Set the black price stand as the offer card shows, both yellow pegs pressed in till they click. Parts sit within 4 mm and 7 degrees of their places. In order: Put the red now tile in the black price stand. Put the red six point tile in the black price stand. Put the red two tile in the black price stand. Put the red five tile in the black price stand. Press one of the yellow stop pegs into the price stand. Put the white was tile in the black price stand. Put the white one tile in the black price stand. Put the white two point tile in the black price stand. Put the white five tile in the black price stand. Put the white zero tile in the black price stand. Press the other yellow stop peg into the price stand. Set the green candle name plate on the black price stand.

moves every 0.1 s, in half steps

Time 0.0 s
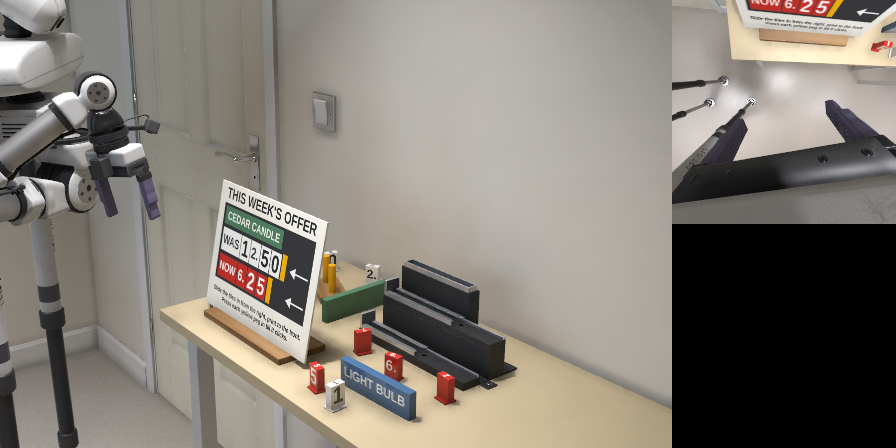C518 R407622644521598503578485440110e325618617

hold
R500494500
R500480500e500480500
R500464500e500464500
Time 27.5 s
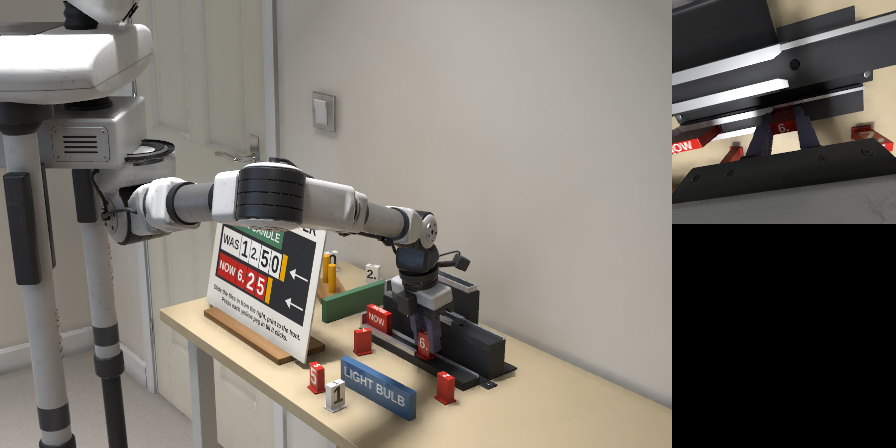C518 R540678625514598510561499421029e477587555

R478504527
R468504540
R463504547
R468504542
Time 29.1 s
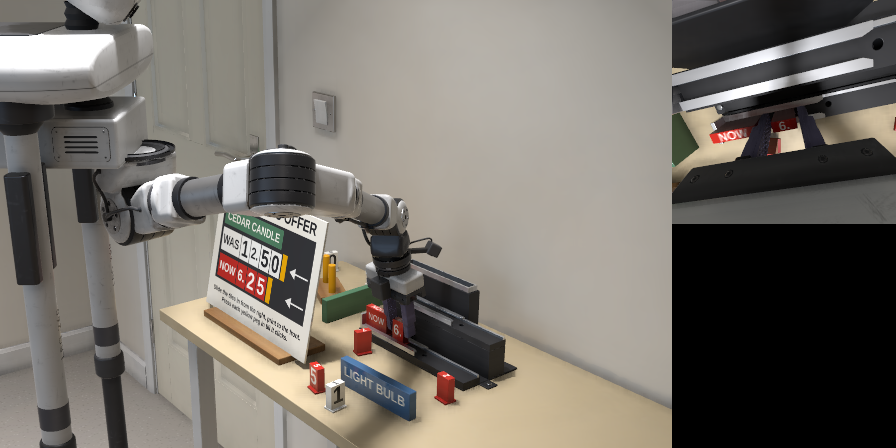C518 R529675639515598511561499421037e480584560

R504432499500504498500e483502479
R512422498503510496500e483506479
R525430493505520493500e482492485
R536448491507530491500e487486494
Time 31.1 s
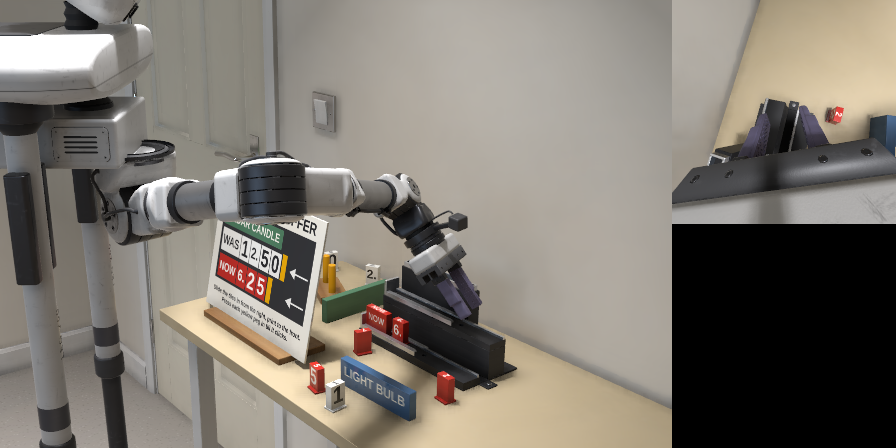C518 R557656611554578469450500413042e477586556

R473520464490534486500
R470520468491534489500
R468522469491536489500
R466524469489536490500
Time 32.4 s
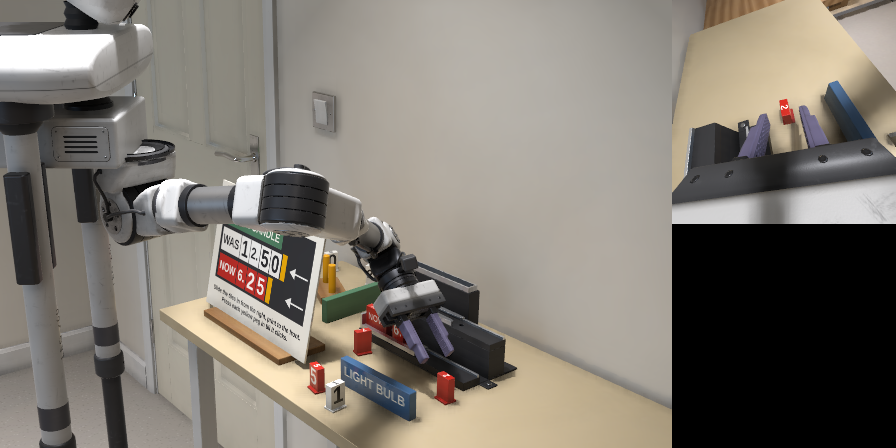C518 R541669597541563434415500447042e484592561

R506520489
R513538480500498500500
R513542478
R511536479500498500500
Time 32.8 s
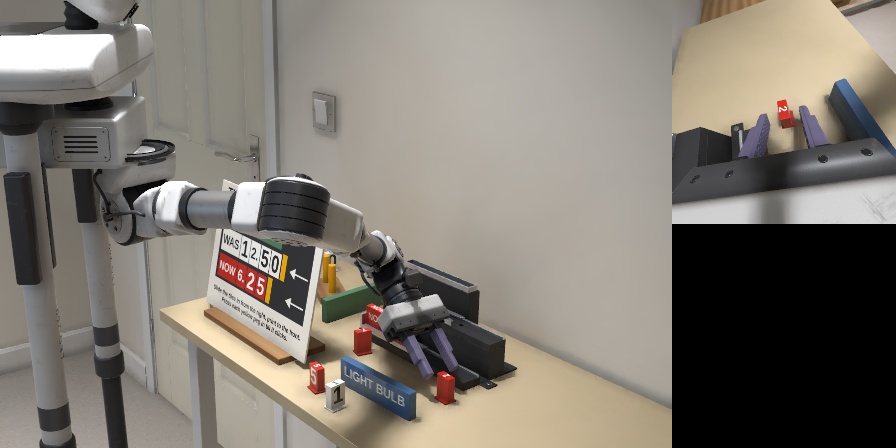C518 R543675593542563434416500446042e484595560

R508526487
R503518494
hold
hold
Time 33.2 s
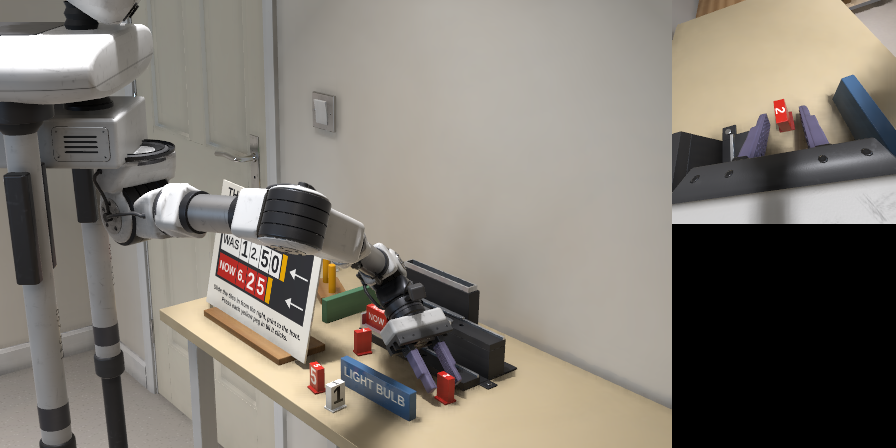C518 R544680591542563435416500446042e484597560

R500500502500498500460
R500500500500498500460
R500500500500500500460
hold
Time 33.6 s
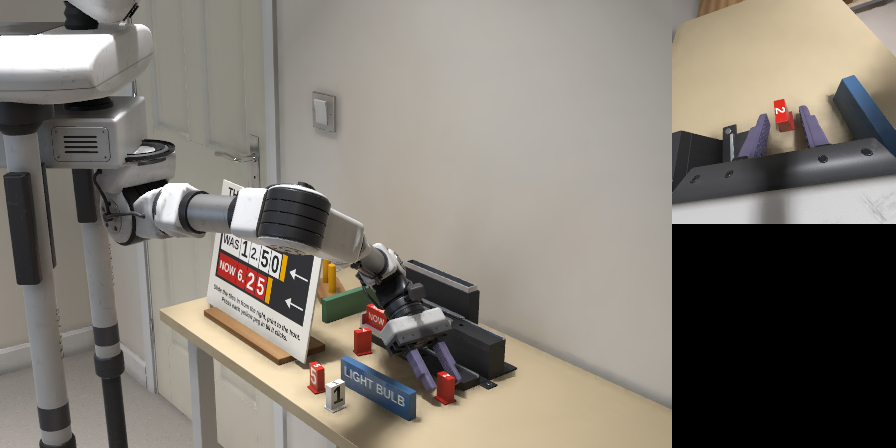C518 R544680591543563435416500445042e484597560

hold
R500500500500500500469
hold
hold
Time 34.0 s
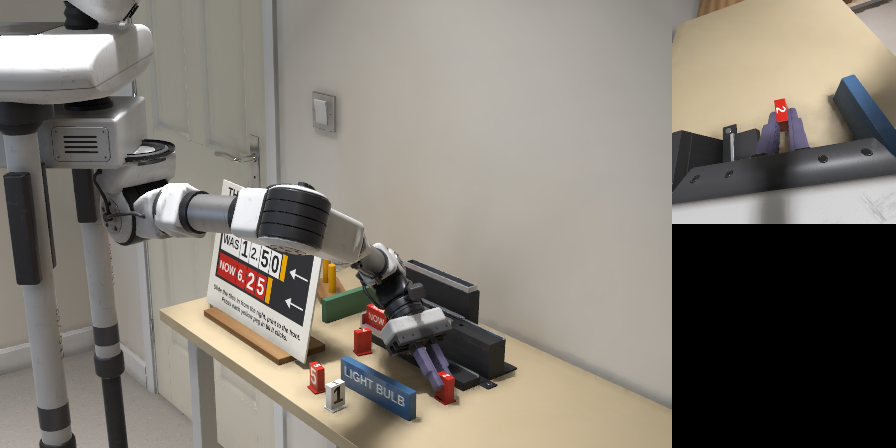C518 R544680591543563435416500445013e484597560

hold
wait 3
R500478500
R500454500
R498432500
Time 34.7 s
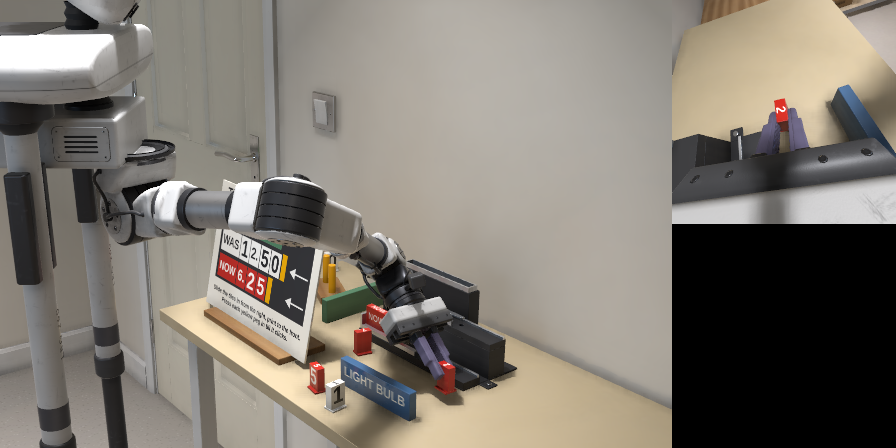C518 R544673591543563435417500445013e483594559

R496418501
R492406503
R485398506
R479396509e466432497
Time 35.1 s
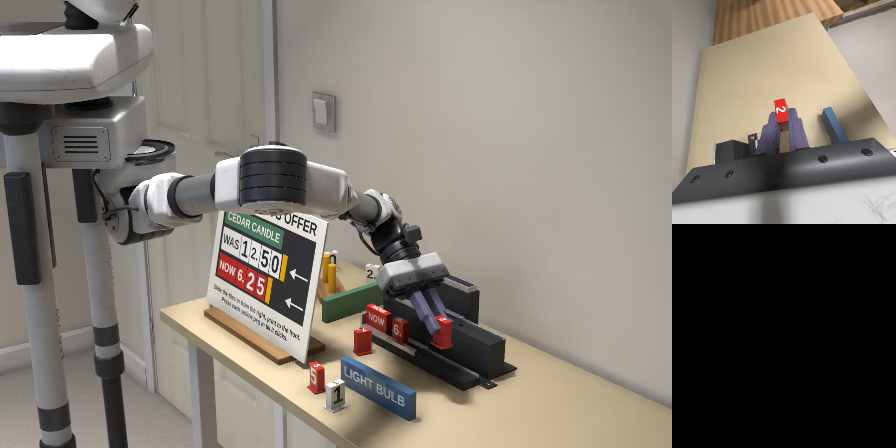C518 R542652592543563435417500445013e477582557

R476400513500498500500e464436497
R478422515500484500500e458464482
R484444514500472500500e455498462
R490464513500464500500e458528452
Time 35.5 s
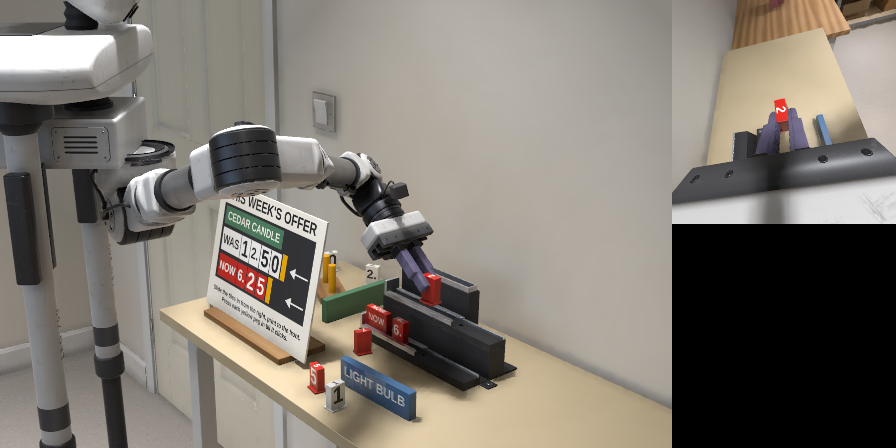C518 R537636596552563442426500433013e468574553

R494474511500462500500e458530454
R494482513500462498500e455524458
R494484515500464498500e459538458
R494486515500464500500e457534462
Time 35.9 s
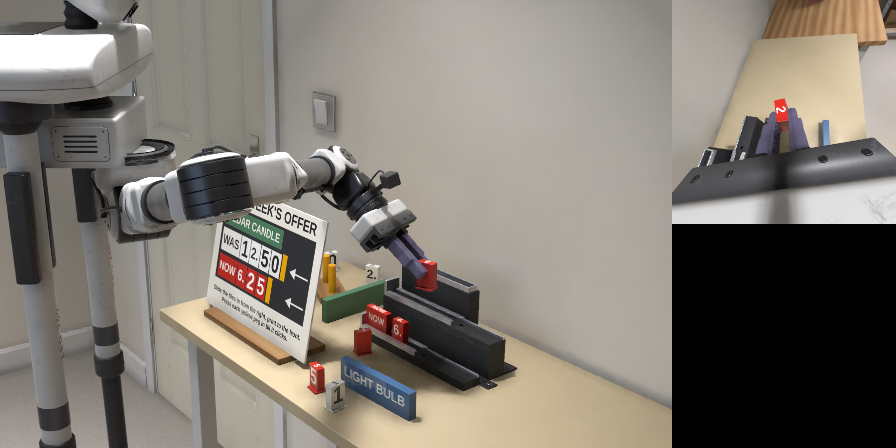C518 R536632599566563459447500415013e459581543

R496488518500462500500
R495494522500462500500
R497500524502462500500
R503510523502462500500
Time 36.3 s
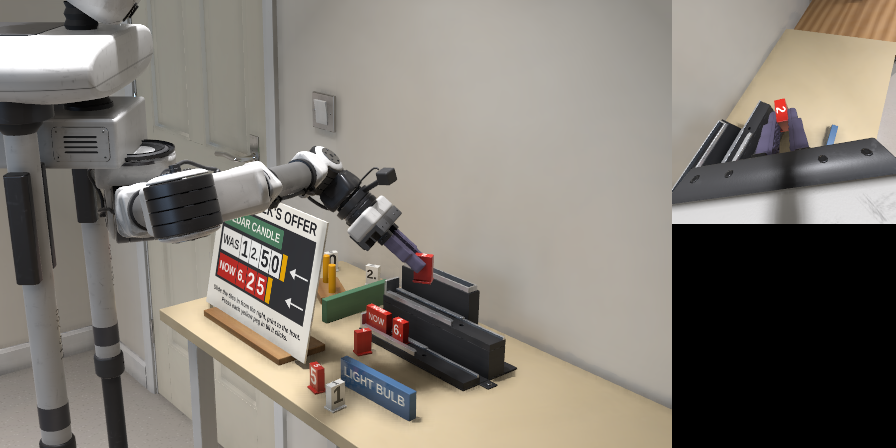C518 R535631604575563480474500404013e449585537

R507516519500462500500
R508518517500462500500
R508518515502462500500e458524480
R510518514502464498500
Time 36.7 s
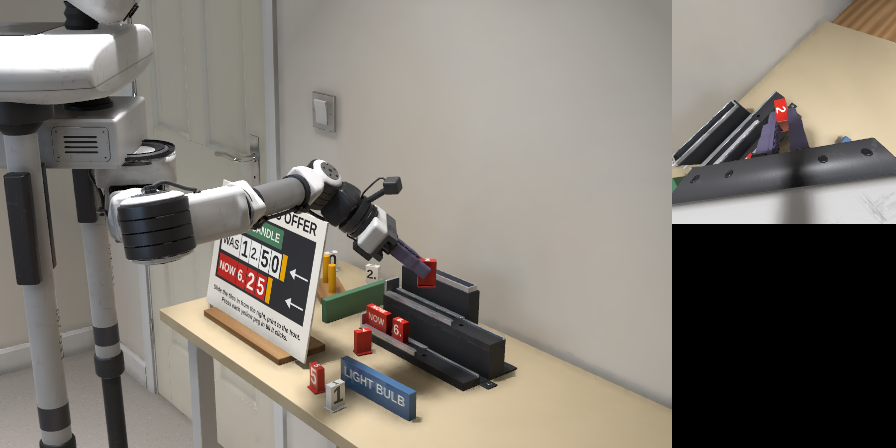C518 R537635607578563502502500400013e441591532

R510518514500464498500
R508518513500462500500
R509518511500462500500
R509518511500462500500e480494497
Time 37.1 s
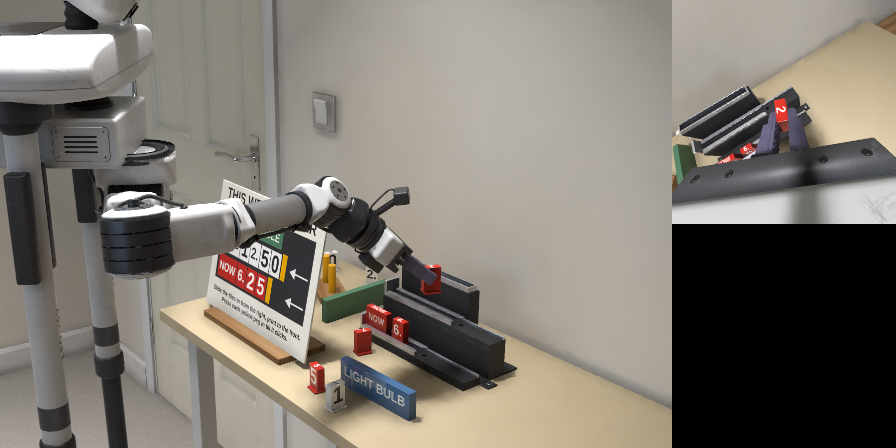C518 R539639610574563523530500405013e435595530

R507518511500464502500
R503510506502478500500
hold
R500500500500500500500
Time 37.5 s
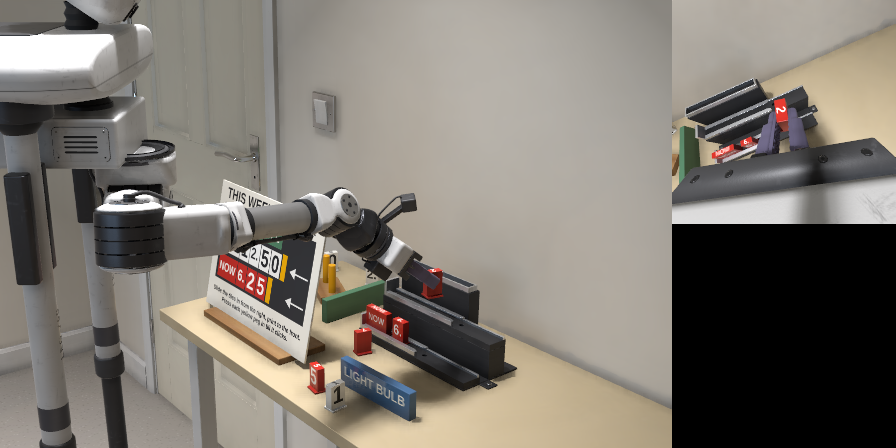C518 R540641611571563533542500409013e433593530

hold
R502502500500498500500
R503510505500484500500
R505516509500470502500
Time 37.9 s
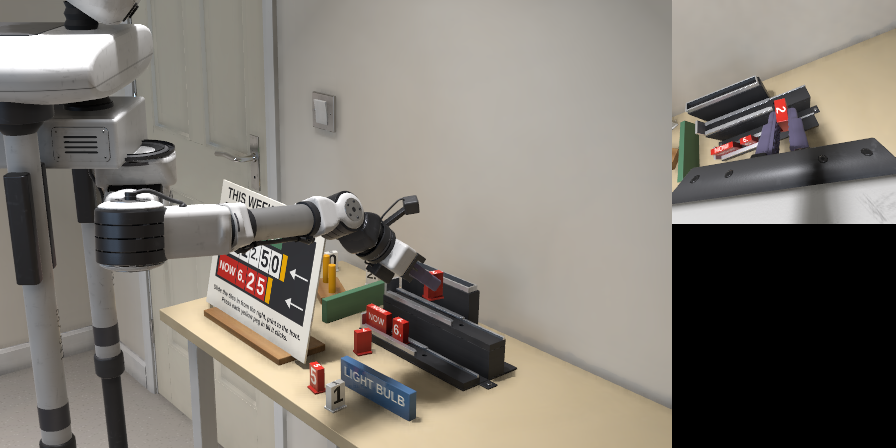C518 R540643612567563539550500413013e433593530

R507516511500462500500
R507518511500462500500
R507518509500462500500
R505518509500462500500
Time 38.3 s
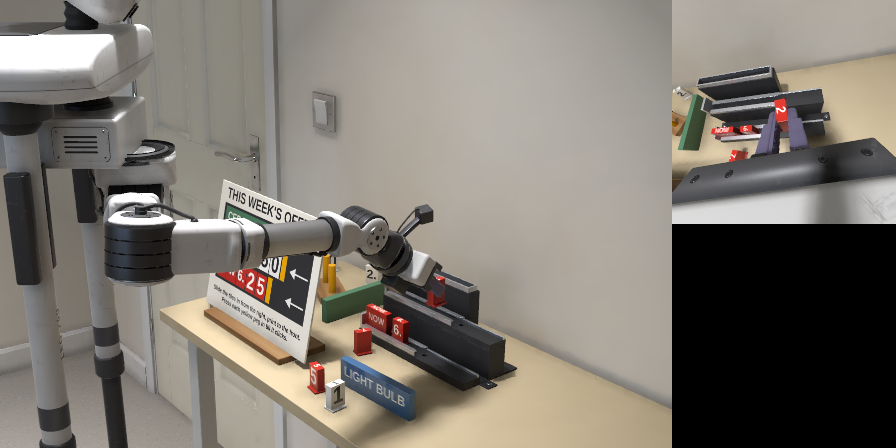C518 R542646614554563556572500430013e436597530

R503518510500462498500
R503518510500462498500
R503518508500462500500
R503518506500462500500
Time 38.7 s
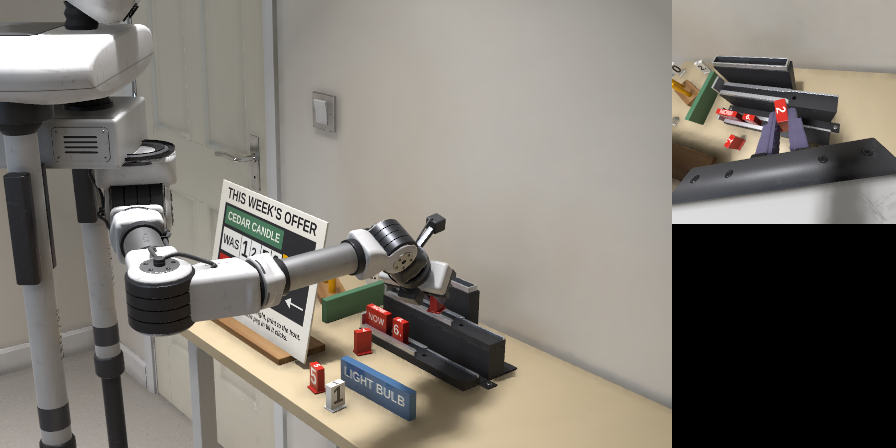C518 R542650616536563569588500453013e441614530

R503518506500462500500
R503518506500462500500
R503520506500462500500
R503520505500462500500
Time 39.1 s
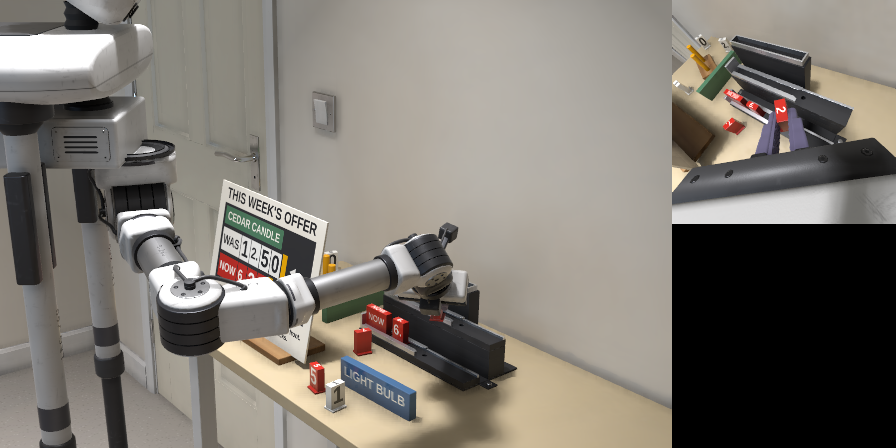C518 R543655617515563576598500481013e451623534

R501518504500462500500
R501520504500464500500
R501520504500464500500
R502520502500462500500
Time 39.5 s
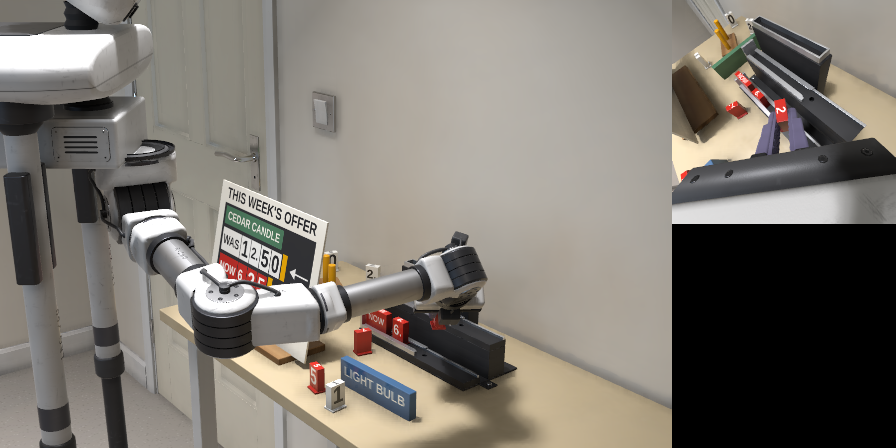C518 R543659618493563578600500509013e461627540

R500520502500462500500
R500520502500464500500
R500520502500464500500
R499520504500462500500
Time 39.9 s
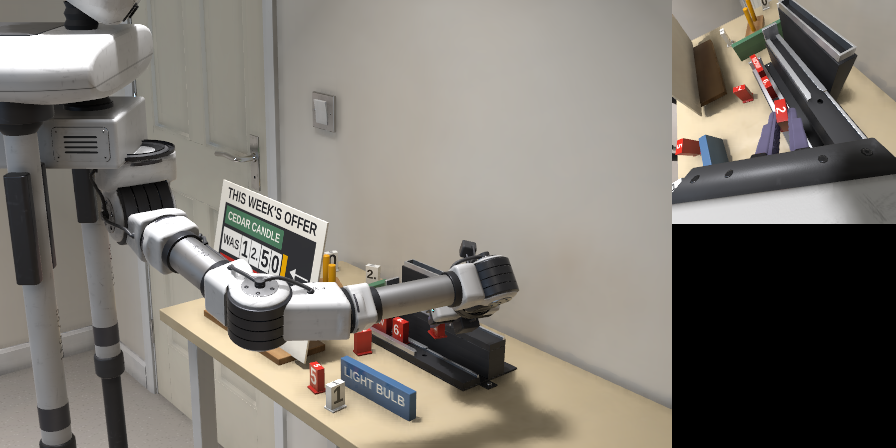C518 R543663618471562573593500537013e472628548

R497524504498462500500
R497530504498464500500
R495536507500470500500
R495538509500478500500
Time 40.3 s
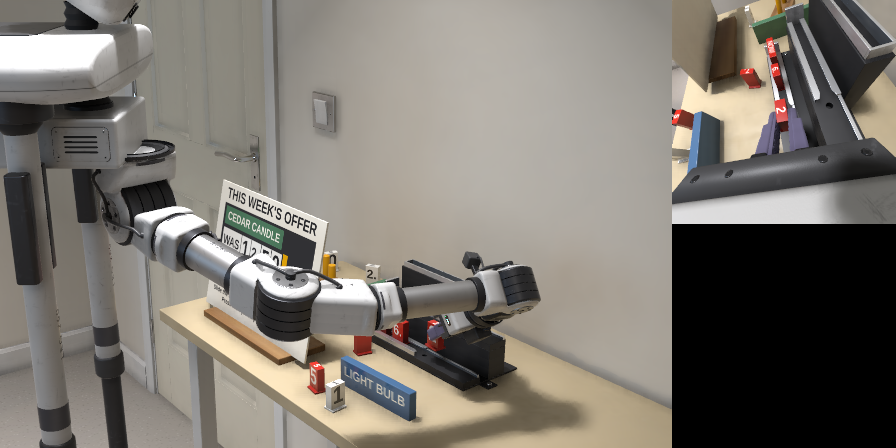C518 R543670620454563563581500559013e482629558

R495524505500488500500
R498508502
hold
hold
R497512508498500498500
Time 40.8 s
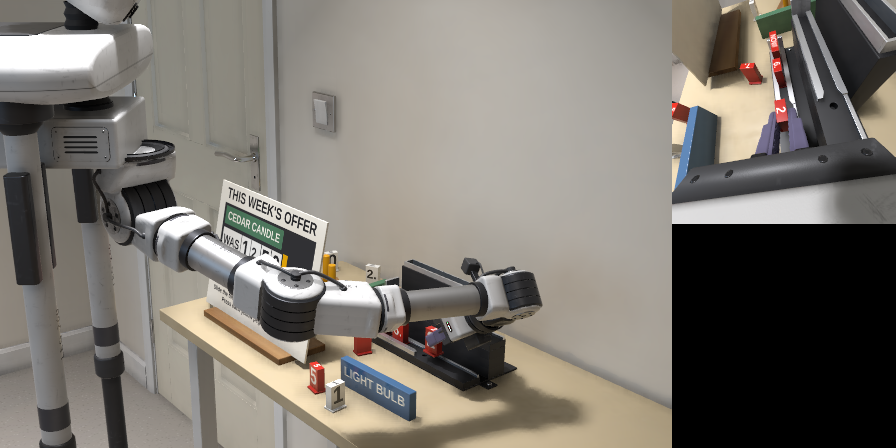C518 R542672620452563562579500561013e483630560

R494524515
R492522515500502498500
R492514513
R490506513
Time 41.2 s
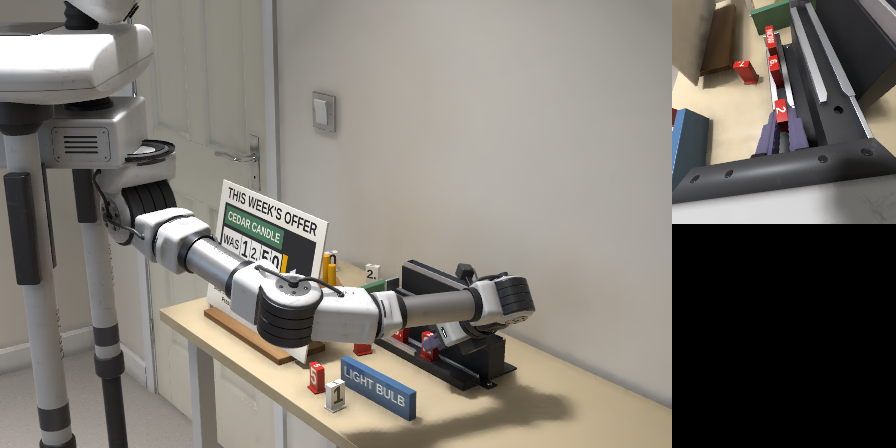C518 R541676623454563562579499561013e482632559

R488504516
R483506522
R478506527
R473506537
